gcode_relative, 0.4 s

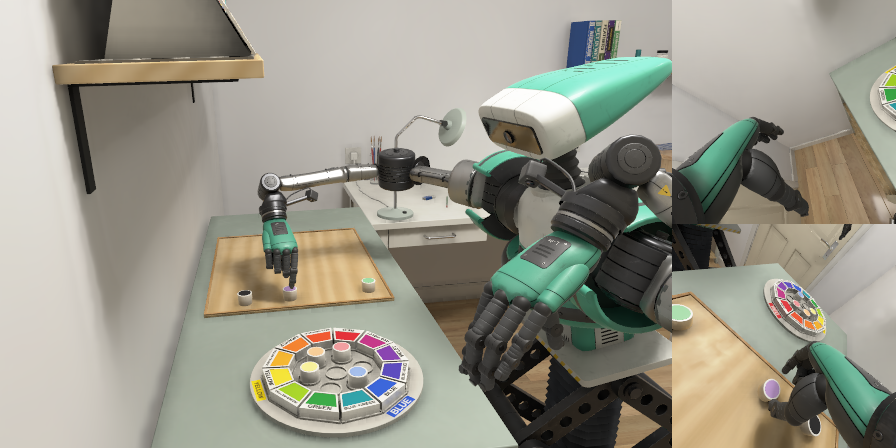R 553 -293 61, 0 1 -100, -17 98 1, 28, tips 15 17 124, 15 76 126, 6 44 74, -10 40 66, -21 40 59. L 336 386 255, 0 0 -100, -96 -29 0, 96, tips 15 12 123, 21 -106 124, 4 -106 125, -13 -107 122, -28 -104 102. Base. Camera 586 853 570, -12 -94 -32, -99 14 -2

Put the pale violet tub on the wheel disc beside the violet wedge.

T1 G91 G1 X-0.5 Y0.4 Z-21.7 A0.0 B0.0 C0.0 S27.5
